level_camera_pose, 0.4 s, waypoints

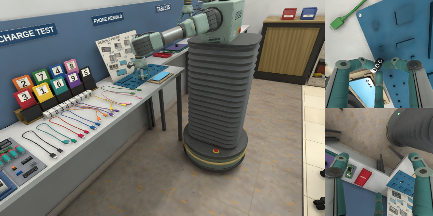R 193 227 1596, 0 100 0, -54 0 -84, 142, tips 0 -82 147, 71 41 147, -71 41 147. L -176 482 1150, 0 100 0, -93 0 36, 19, tips 0 17 131, 16 -10 132, -14 -7 131. Base. Camera 1310, -4 54 84, 100 8 0
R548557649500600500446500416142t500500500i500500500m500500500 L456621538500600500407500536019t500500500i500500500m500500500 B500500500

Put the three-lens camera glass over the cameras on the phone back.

L457620538500600500412500547004t500499500i496502498m502500499
